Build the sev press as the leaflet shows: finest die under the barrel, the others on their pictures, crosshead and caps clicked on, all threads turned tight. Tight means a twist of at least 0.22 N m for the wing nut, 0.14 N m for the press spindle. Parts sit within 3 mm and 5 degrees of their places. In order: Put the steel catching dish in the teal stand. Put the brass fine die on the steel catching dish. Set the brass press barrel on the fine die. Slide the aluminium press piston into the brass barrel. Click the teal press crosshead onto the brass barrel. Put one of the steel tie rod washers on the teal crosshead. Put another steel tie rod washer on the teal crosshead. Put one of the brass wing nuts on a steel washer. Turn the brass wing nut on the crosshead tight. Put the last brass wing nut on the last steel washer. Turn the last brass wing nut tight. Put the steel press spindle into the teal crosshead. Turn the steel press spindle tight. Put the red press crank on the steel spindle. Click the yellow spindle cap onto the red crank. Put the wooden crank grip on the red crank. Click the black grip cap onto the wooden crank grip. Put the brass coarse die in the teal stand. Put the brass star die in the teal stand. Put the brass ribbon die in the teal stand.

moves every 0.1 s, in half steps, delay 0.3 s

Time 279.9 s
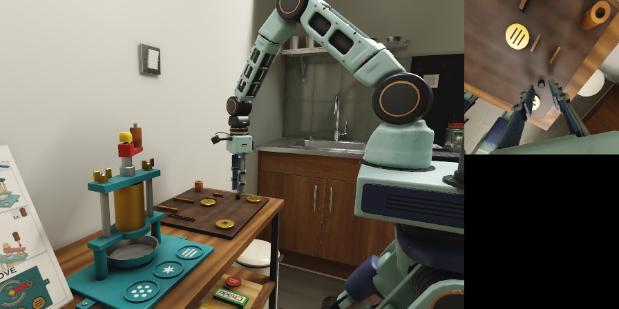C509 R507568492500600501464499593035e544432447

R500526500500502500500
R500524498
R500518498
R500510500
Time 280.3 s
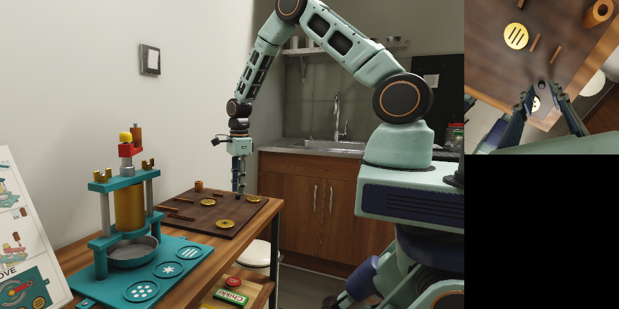C509 R507571493500600501464499593035e542434449

hold
R500502500
R500502500500500500465
hold
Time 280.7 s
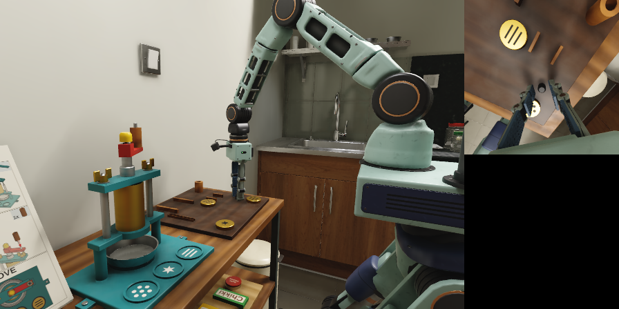C509 R507575492500600501465499594035e541436450

hold
hold
hold
hold
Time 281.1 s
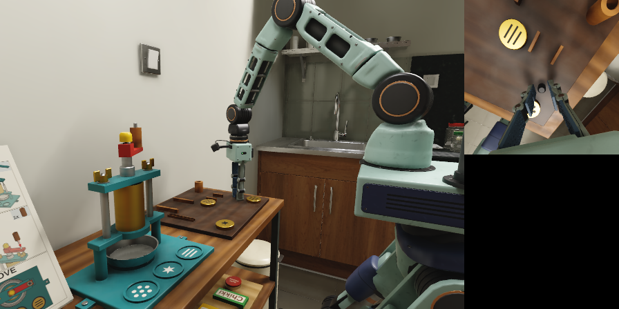C509 R507575492499600501465499594020e541436450

hold
hold
R498482498
R494462491
